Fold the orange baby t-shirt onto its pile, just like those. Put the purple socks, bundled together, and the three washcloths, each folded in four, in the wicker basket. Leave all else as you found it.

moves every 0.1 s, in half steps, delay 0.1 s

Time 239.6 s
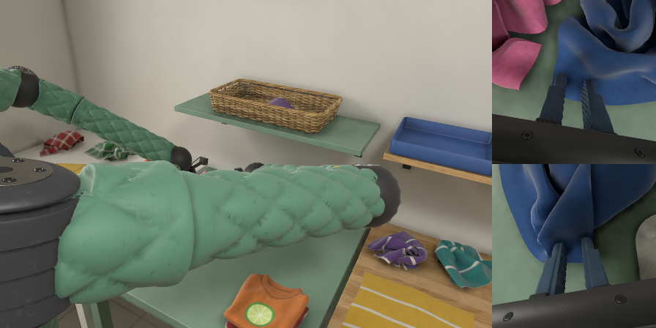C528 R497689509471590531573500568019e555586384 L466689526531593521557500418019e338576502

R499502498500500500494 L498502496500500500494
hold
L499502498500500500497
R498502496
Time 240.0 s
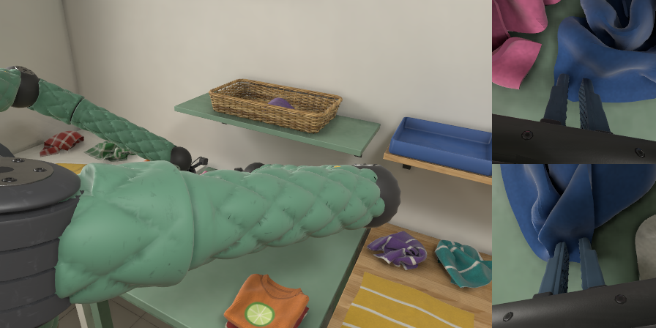C528 R497689509471590531573500568014e555586384 L466689526531593521557500418012e338577502

R498502496500500500493 L499502498500500500494
R498504496500500500493 L499502498500500500494
R498504496500500500495
R498502496
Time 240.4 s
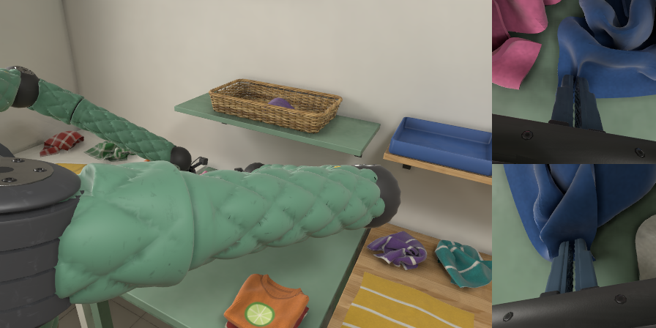C528 R497689509471590531573500568000e555586384 L466689526531593521557499418004e338577502

hold
hold
R498504496
hold
hold
hold
hold
R498502496
L499504498
R498504496
L499502498
hold
hold
hold
hold
hold
hold
hold
hold
hold
R498502496
hold
R498504496
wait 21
R498502496
hold
hold
R498504496
hold
hold
R501494497
R502490495499500498510
R502488495499500498506
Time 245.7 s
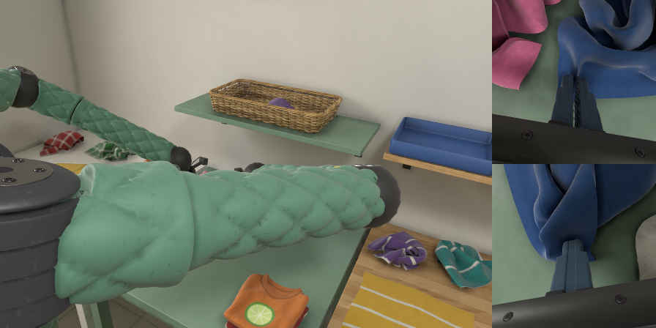C528 R497688509471590531573500568000e556586384 L466689526531593521557499418004e338577502

R501486493498500496532
R499488489491500491500
R494492485484502486540
R493496486486502487500
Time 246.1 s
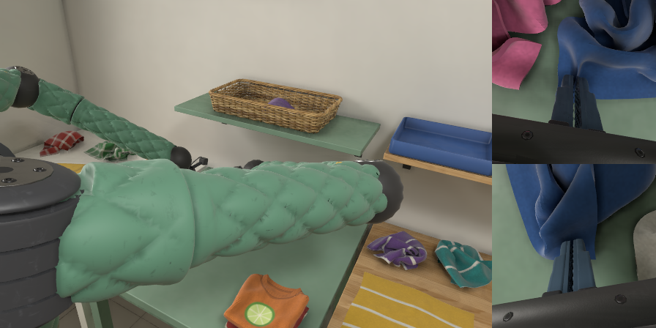C528 R497687508474592529573500568005e556583385 L466689526531593521557499418004e338577502

R495500491491500491500
R496506497
R497510499
R499506498499500498500
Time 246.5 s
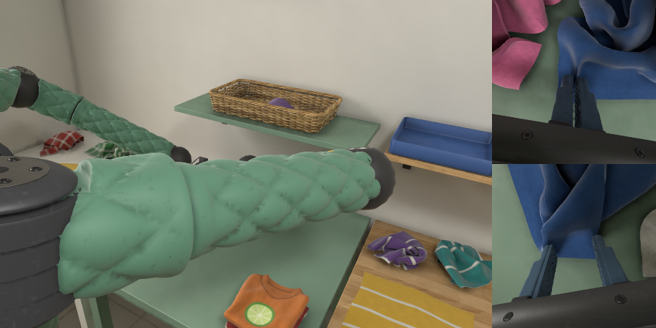C528 R496688507480596522573500568042e553581389 L466689526531593521557499418004e338577502

hold
hold
hold
hold
R499498498
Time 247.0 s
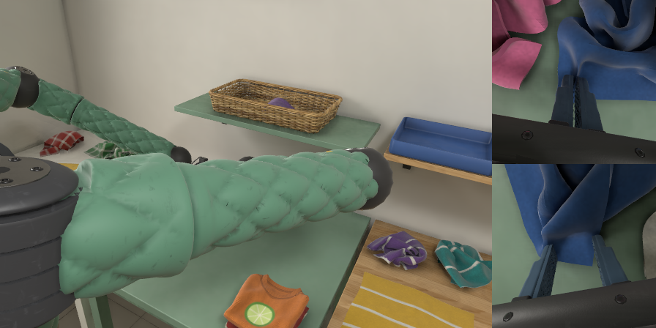C528 R496689507481596521573500568042e553581390 L466689526531593521557499418004e338577502

R499500498
R499504498
R497504499
R497504499
R497504499
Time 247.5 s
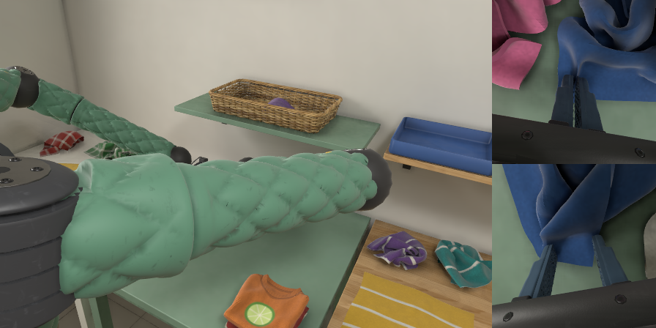C528 R496689507481596521573500568042e553581390 L466689526531593521557499418004e338577502

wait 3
R499504498
hold
hold
R497504499500500500490
hold
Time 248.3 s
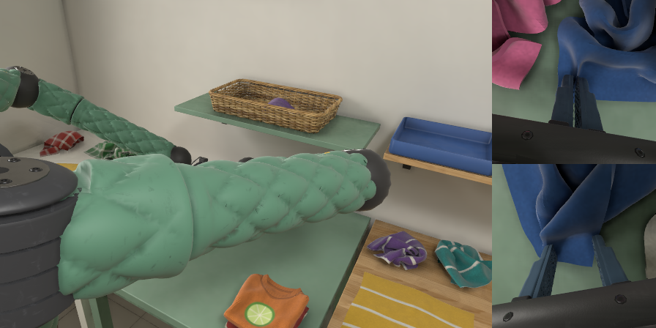C528 R496690507481596521573500568042e552582390 L466689526531593521557499418004e338577502

hold
hold
hold
hold
R499504498502500499490
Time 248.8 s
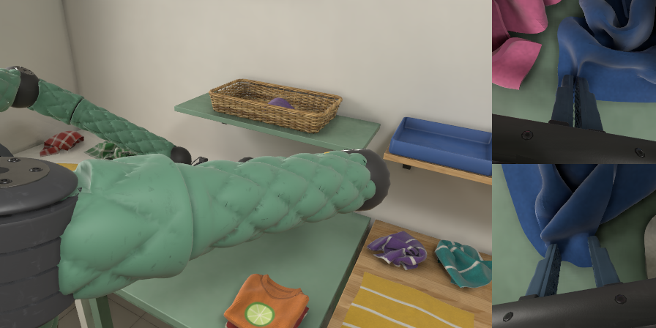C528 R496690507481596521573500568032e552582390 L466689526531593521557499418004e338577502

hold
hold
hold
R499506498500500500490
hold
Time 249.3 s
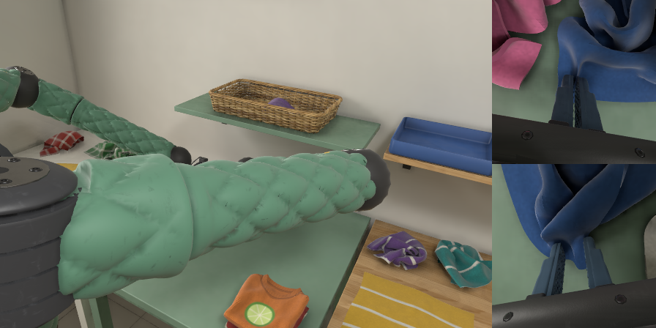C528 R496690507481596521573500568023e552582390 L466689526531593521557499418004e338577502

R498504496
hold
R498504496500500500493
R498504496500500500493
hold
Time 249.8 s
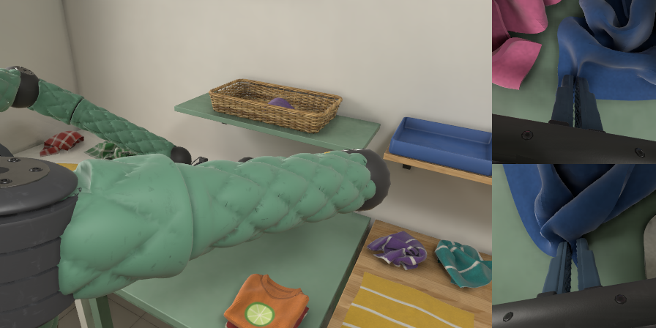C528 R496689507481596521574500568008e552582390 L466689526531593521557499418004e338577502

hold
hold
hold
hold
hold
hold
hold
hold
R500504496
hold
R498506496
hold
hold
hold
hold
R500504496
hold
R498506496
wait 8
R500504496
hold
R499506498
hold
hold
R498504496
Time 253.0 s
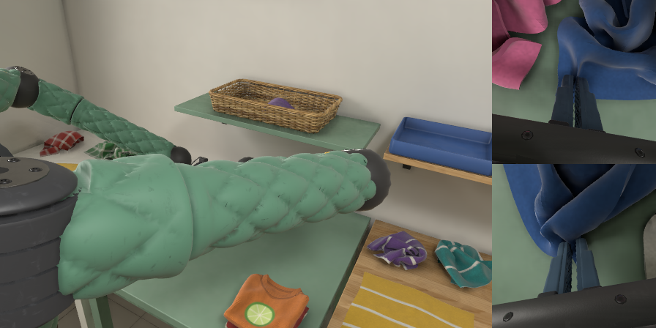C528 R496689507481596521574499568008e552582390 L466689526531593521557499418004e338577502

hold
hold
R498506496
hold
hold
hold
R500504496
hold
R498506496
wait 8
R498502492500504500500 L496500493
R498500487500510500500 L495496489500498500500
R498496479500516500500 L494492483500496500500
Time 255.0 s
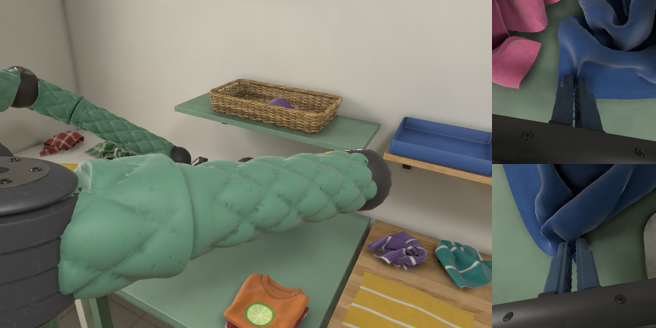C528 R496689507481596522575499566007e553581390 L466689526531593521557499418004e338577502

R499490471503520501500 L491488478499494498500
R499484467503526501500 L489482474497492499500
R496478466503530501500 L488476472497490499500
R497474468503530501500 L491474473497490499500
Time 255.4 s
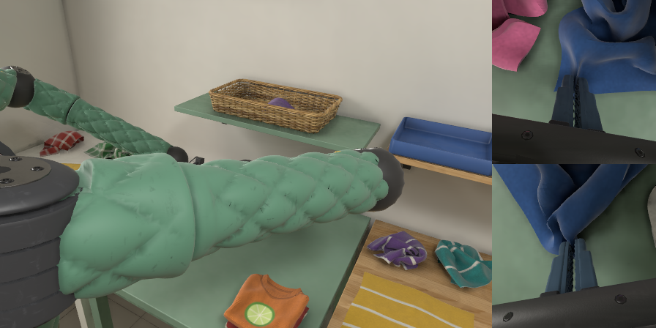C528 R495686501486595527586498550005e557578385 L464686521531593522562497422004e334576502

R497474472501530502500 L490476476497492499500
R496472475501530502500 L490474476497492499500e498492501
R496470475502532504500 L490470476497490499500
R496468475502532504500e508494489 L490466476497490499500
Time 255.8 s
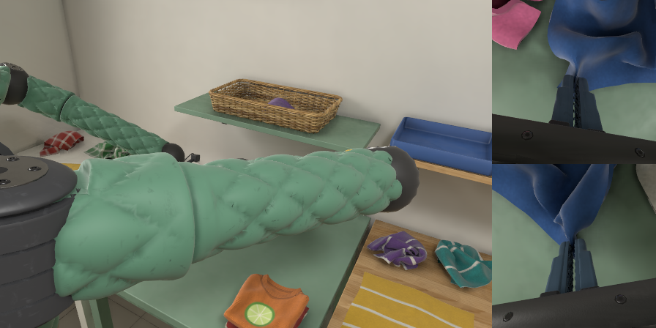C528 R495681496491595531595499530005e561576380 L461680516530593522567495426004e331574502

R496464475502534504500e508494489 L490464476497490499500
R497460477503534505500e505496493 L491460478497490499500
R495458478503534505500 L491458478497490499500
R496456479503532505500 L492458480497490499500
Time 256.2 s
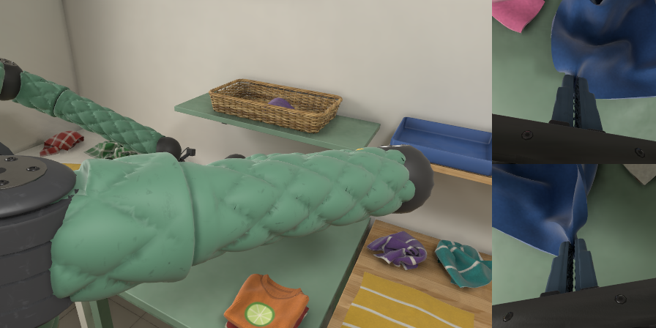C528 R494673491496594534600503505005e564573376 L459673512529593522573493432004e327571502

R497456481501532506500 L492458480497490499500
R497456481501530506500 L493454481496490497500e498486501
R496452484503526505500 L494452485498490496500
R500452487502524504500 L495452487499492498500
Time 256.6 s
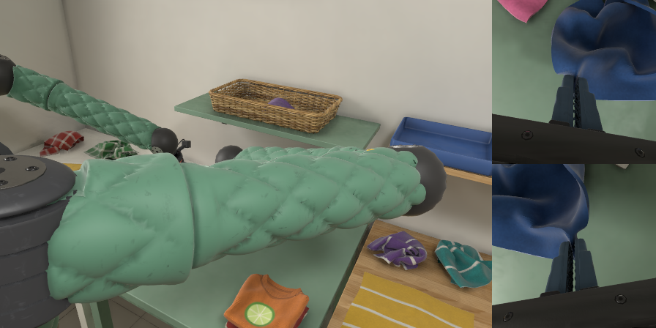C528 R493663488500593536598507483005e566571372 L458663508529593523577491437004e323567502

R498454487500522504500 L496452488497494499500
R497450490500518504500e501486502 L497450490497494499500
R500450491500516504500e501484502 L497448490497494499500
R500446491499516503500e503480501 L497446490497494499500
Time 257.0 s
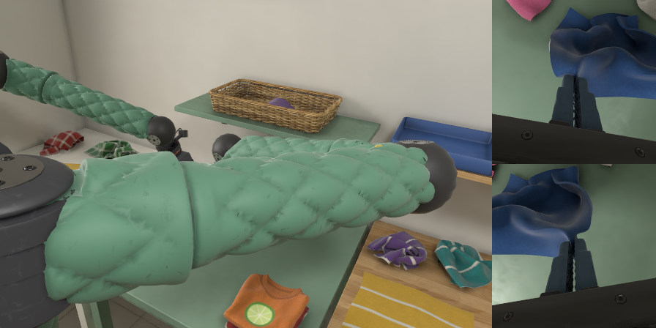C528 R493653486502593537594510469005e568567370 L457653506529593522580489441004e321563502

R499444489499516503500 L500446491499494498500e505480502
R500442491501514502500 L499444494500494500500e504474503
R501442493502512504500 L501440493499494498500e505476502
R501444493500512504500 L500442491497496499500
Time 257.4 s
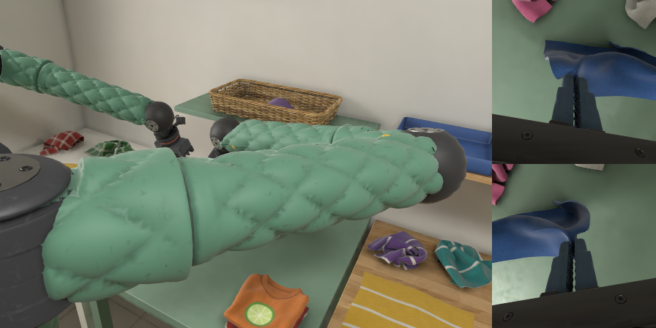C528 R493642484504593537590512459005e569562368 L457642505529593523583488445004e319557502

R502438495499510503500 L499438494498496501500
R499444494500508500500 L500444496500496500500
R500448496500506500500 L500448496
R501460497 L500460496499498498500e507484501
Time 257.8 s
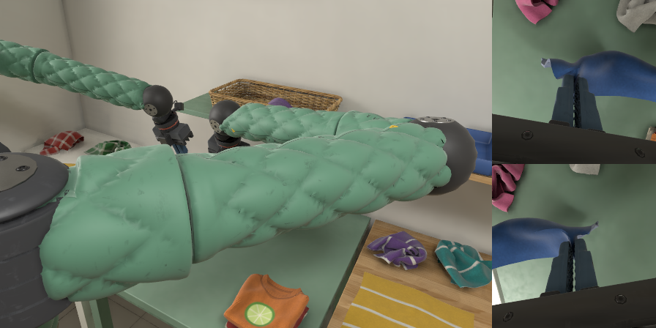C528 R494630484505593536587513453005e570557367 L457630505529593523584487447004e318552502

R501472497501502502500 L501472497
R499484498
L499494498
L499496498
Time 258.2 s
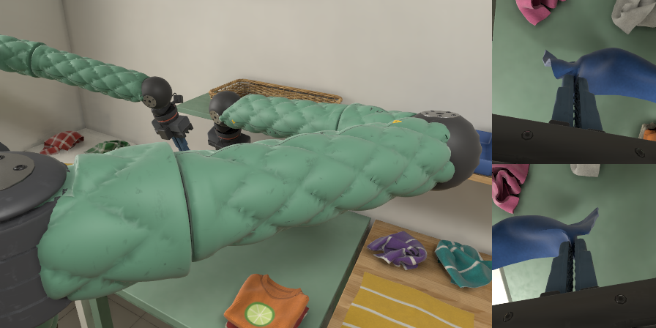C528 R494627484505593536587514453005e570556367 L457627504529593523584486448004e317550502

hold
hold
hold
R500498496
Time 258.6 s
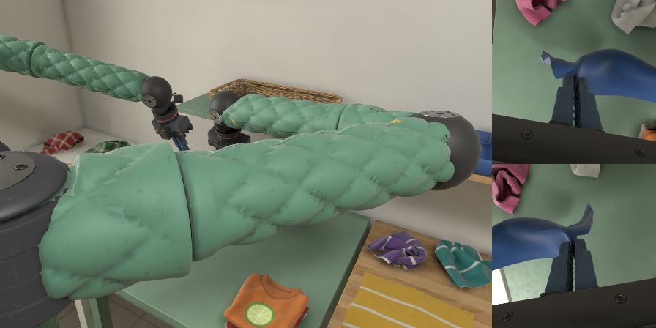C528 R494627484505593536587514453005e570556367 L457626505529593523584486448004e317550502

hold
R498496496
R498496496
hold
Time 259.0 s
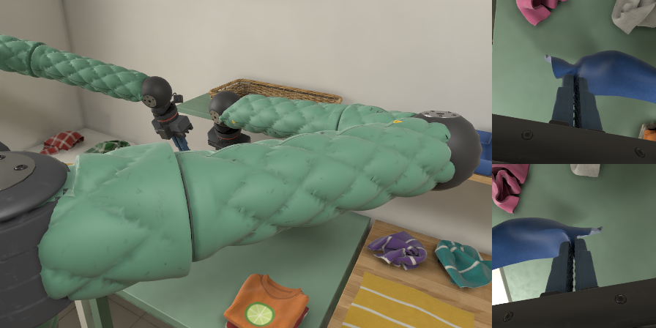C528 R493627483505593536587514453005e570556367 L457626505529593523584486448004e317550502

hold
hold
hold
hold
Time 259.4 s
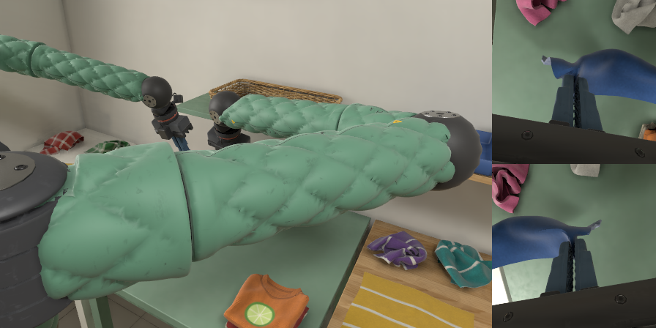C528 R493627483505593536587514453005e570556367 L457626505529593523584486448004e317550502

hold
hold
hold
hold
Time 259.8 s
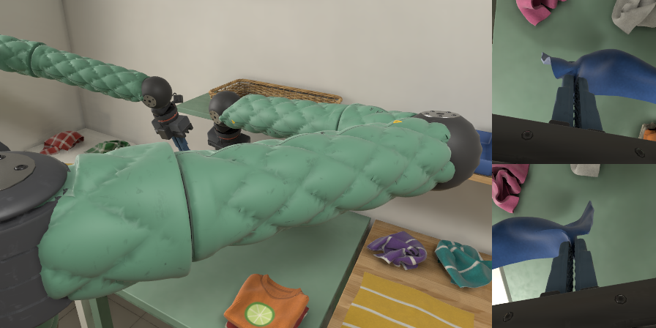C528 R493627483505593536587514453005e570556367 L457626505529593523584486448004e317550502

hold
hold
hold
hold
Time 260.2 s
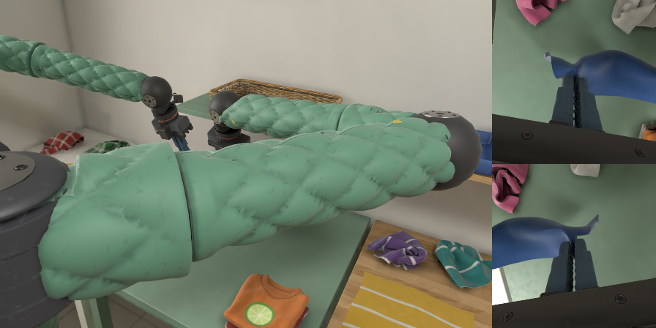C528 R493627483505593536587514453005e570556367 L457626505529593523584486448004e317550502

hold
hold
hold
hold
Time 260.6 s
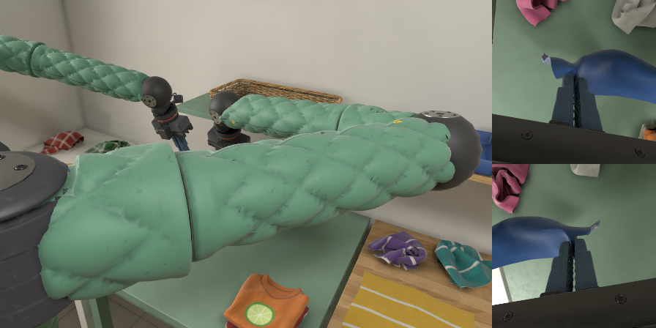C528 R493627483505593536587514453005e570556367 L457626505529593523584486448004e317550502

hold
hold
hold
hold
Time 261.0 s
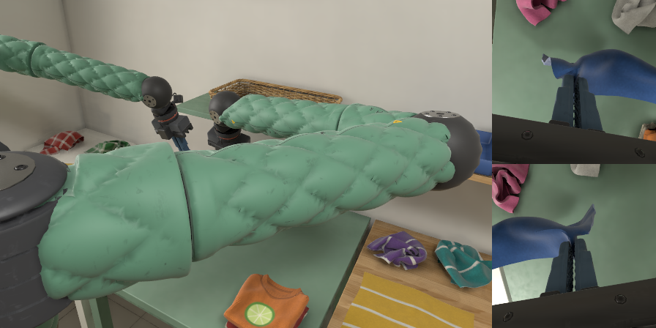C528 R493627483505593536587514453005e570556367 L457626505529593523584486448004e317550502

hold
hold
hold
hold
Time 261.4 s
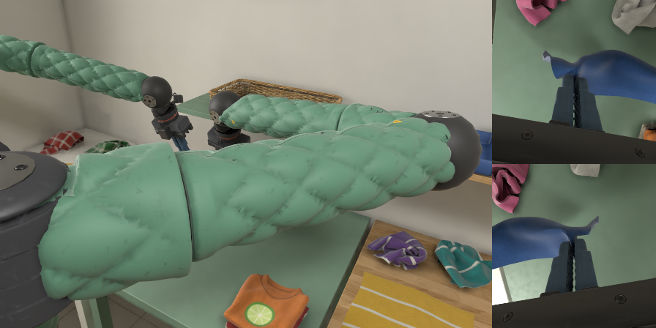C528 R493627483505593536587514453005e570556367 L457626505529593523584486448004e317550502

hold
hold
hold
hold
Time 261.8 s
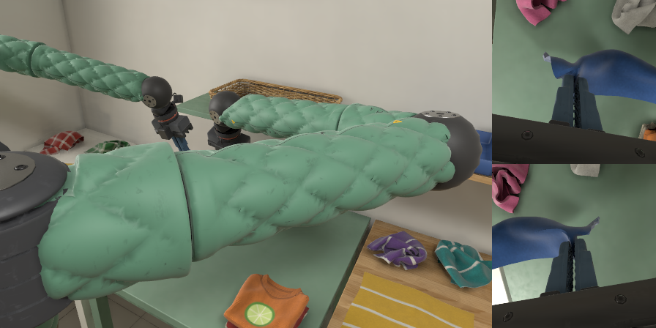C528 R493627483505593536587514453005e570556367 L457626505529593523584486448004e317550502

hold
hold
hold
hold
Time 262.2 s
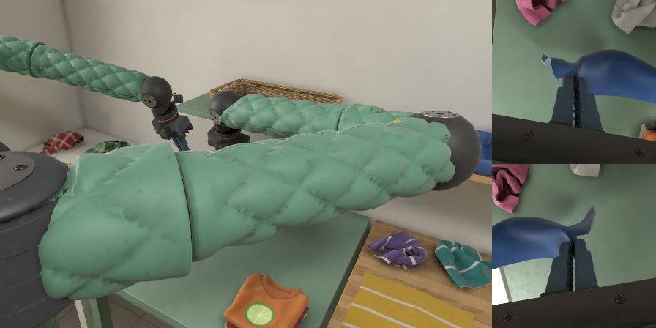C528 R493627483505593536587514453005e570556367 L457626505529593523584486448004e317550502

hold
hold
hold
hold
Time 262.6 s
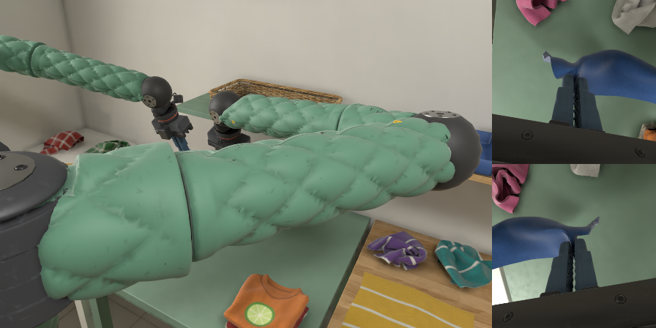C528 R493627483505593536587514453005e570556367 L457626505529593523584486448004e317550502

hold
hold
hold
hold
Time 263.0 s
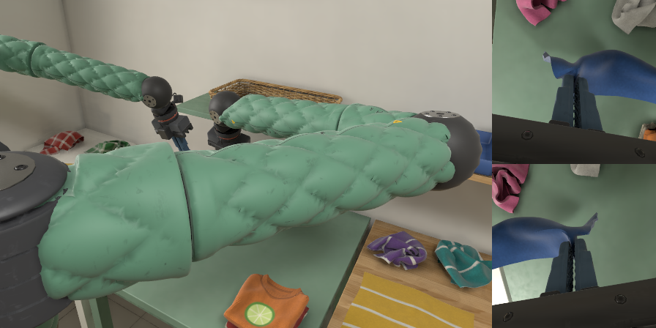C528 R493627483505593536587514453005e570556367 L457626505529593523584486448004e317550502

hold
hold
hold
hold
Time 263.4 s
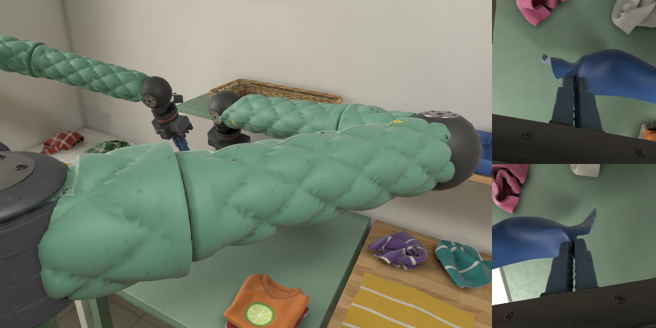C528 R493627483505593536587514453005e570556367 L457626505529593523584486448004e317550502

hold
hold
hold
hold
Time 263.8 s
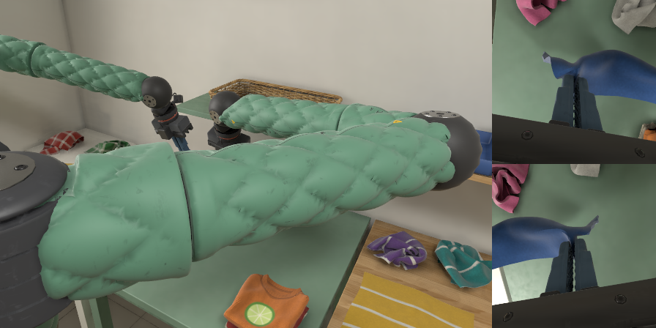C528 R493627483505593536587514453005e570556367 L457626505529593523584486448004e317550502

hold
hold
hold
hold
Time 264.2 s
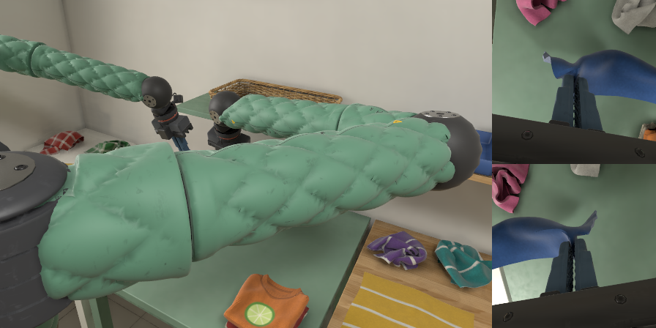C528 R493627483505593536587514453005e570556367 L457626505529593523584486448004e317550502

hold
hold
hold
hold
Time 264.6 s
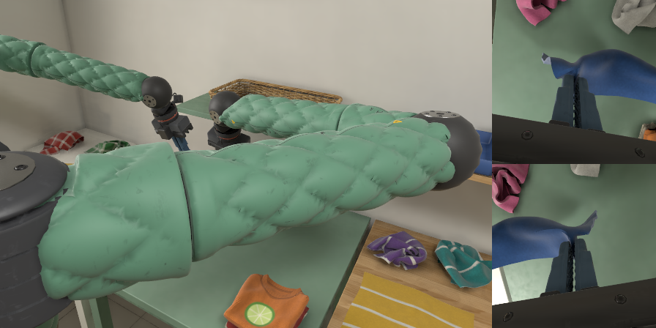C528 R493627483505593536587514453005e570556367 L457626505529593523584486448004e317550502

hold
hold
hold
hold
